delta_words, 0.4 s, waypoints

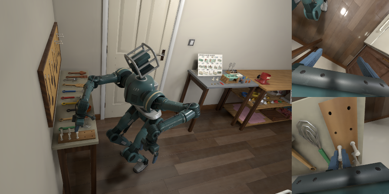R -340 911 883, -24 97 -8, 32 0 -95, 11. L 152 904 727, 0 100 0, 65 0 -76, 110. Base. Camera 961, 8 54 84, 99 -15 0

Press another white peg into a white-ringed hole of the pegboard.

R left 11 up 48 away 20 tipnear 2 tipleft 4 close 11 L right 0 B500500500
